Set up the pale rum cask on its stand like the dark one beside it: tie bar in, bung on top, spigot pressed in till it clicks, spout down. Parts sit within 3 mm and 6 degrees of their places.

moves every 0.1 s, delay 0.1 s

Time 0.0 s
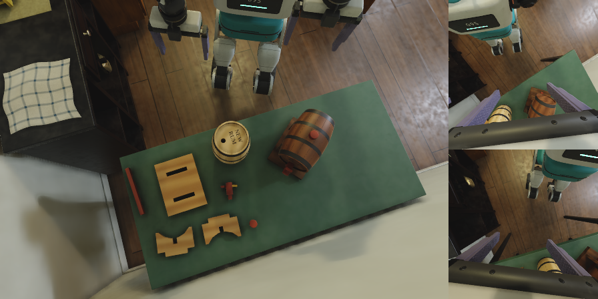C578 R469691367501600500599499486128e432658422 L563670362500600500599500486128e599638417

hold
R500498500 L500498500
R500494500e500494500 L500494500e500494500
R500488500e499487500 L500488500e500487500
R500482500e499482500 L500482500e501481500
R500478500e501479500 L500478500e499479500
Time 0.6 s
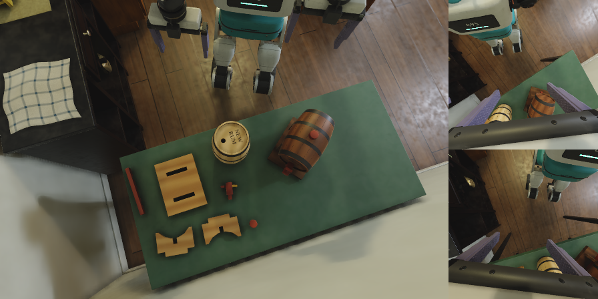C578 R469687367501600500599499486128e432655422 L563666362500600500599500486128e599636417

R500474500e503477500 L500474500e493478502
R500476500e502478500 L500476500e494478502
R500479500e500480500 L500479500e500479500
R500480500e499480500 L500480500e502480499
R500480500e500479500 L500480500e500479500
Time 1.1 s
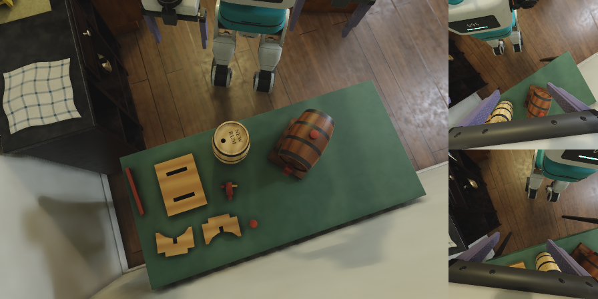C578 R469674367501600500599499486128e433644422 L563653362500600500599500486128e597624417

R500479500e500479500 L500479500e499479501
R500479500e500479500 L500479500e499479500
R500479500e500479500 L500479500e500479500
R500480500e500479500 L500480500e501479500
R500479500e500479500 L500479500e499479501
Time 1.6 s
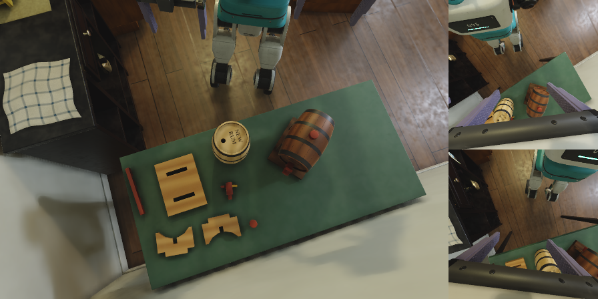C578 R469663367501600500599499486128e433632422 L563642362500600500599500486128e597613417

R500479500e500480500 L500479500e498479501
R500480500e500480500 L500480500e501480500
R500481500e499480500 L500481500e503481498
R500481500e499480500 L500481500e504481498
R500484500e498481500 L500483500e505480499
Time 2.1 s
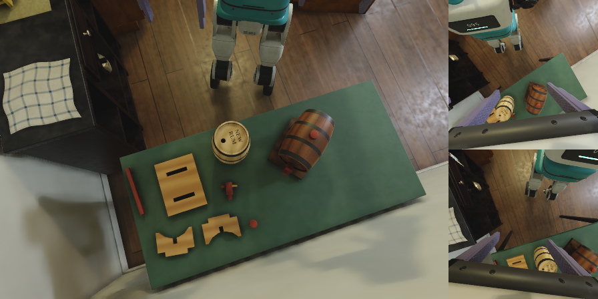C578 R469652367501600500599499486128e433621422 L563631362500600500599500486128e598602417

R500489500e497485500 L500489500e505483500
R500495500e498492500 L500495500e503491501
hold
hold
hold
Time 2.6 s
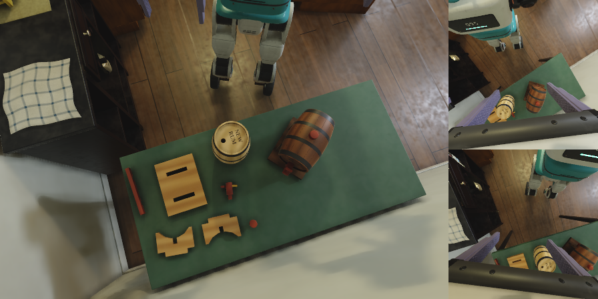C578 R469648367501600500599499486128e432615422 L563627362500600500599500486128e599595417

R500499500
hold
B503500494
B510500482
B518500468
R498501498 L498501497 B525499454
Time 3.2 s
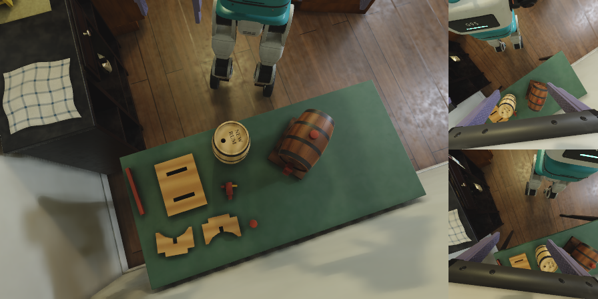C578 R466647367500600500598500483128e431615423 L559626359500600500599500483128e598595414

L498501498 B531498443
R498500500 B535498435
B538498430
L499500500 B539497428
B538497429
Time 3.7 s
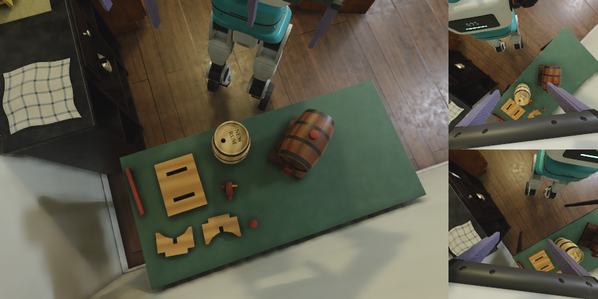C578 R439648368501600500592499460128e419615430 L528627338500600500592500460128e580595384

B536498434
L500499501 B531498442
B526499452
B519499464
L502499501 B511500479
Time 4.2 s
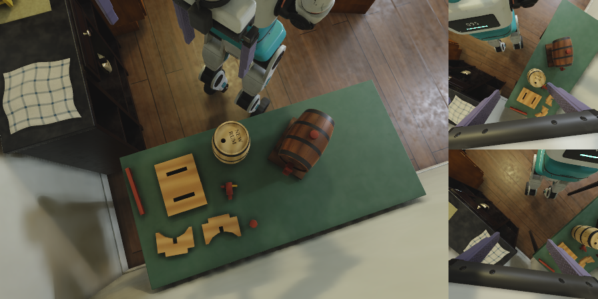C578 R415648374501600500581499441128e408615440 L494627325500600500581500441128e554595358

R502499500 B505500494
L503499501 B505500509
B512500525
R500501498 L500501498 B520501539
R499502496 B528501551
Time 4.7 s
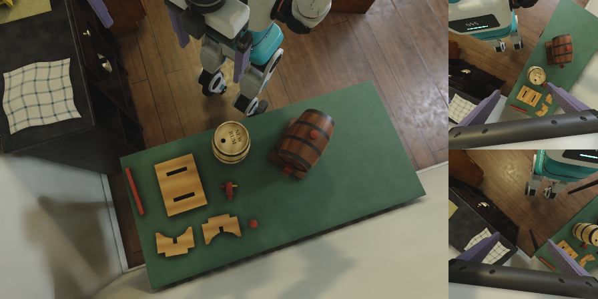C578 R414647368501600499582499443128e405615436 L495626322500600500582500443128e551595354

L501501497 B533502560
B537502568
B538502572
R501500499 B538502572
B537503569
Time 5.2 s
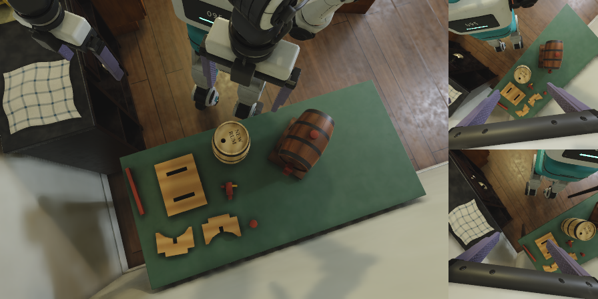C578 R423648327501600500594499465128e398615394 L513627302500600500594500465128e560595348

B534503564
B529502555
B523501544
R498499502 L499499502 B516500530
B508500515
